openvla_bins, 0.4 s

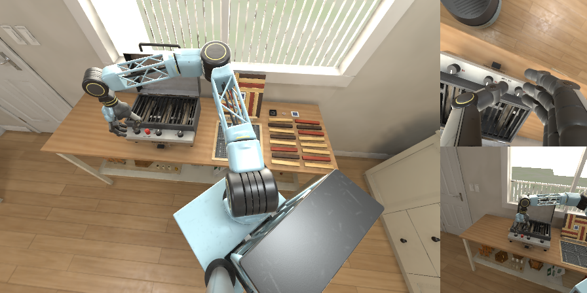R -473 -96 859, -1 53 85, -97 21 -14, 29, tips 0 -23 171, 30 30 176, 0 30 176, -30 29 176. Base. Camera 954, 0 -53 -85

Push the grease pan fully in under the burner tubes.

done
